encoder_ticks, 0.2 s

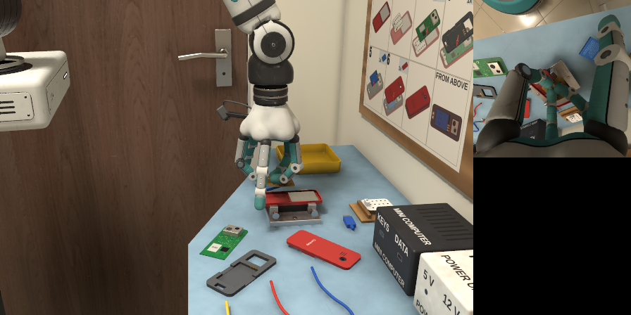R joints 11 36 114 0 30 -4, 527 -91 52, 0 0 -100, 99 -12 0, 5, tips 0 -11 133, 98 -32 141, 7 8 133, -7 8 133, -98 -32 140. Torso joints 703. Camera 301 -857 400, 20 91 -35, 98 -21 -1
2172,2455,3347,2045,2388,2008,5,0,-11,133,98,-32,141,7,8,133,-7,8,133,-98,-32,140,703

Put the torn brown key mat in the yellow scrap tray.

2113,2483,3290,2046,2417,2066,0,0,-8,131,98,-32,141,5,6,131,-5,6,131,-98,-31,141,703
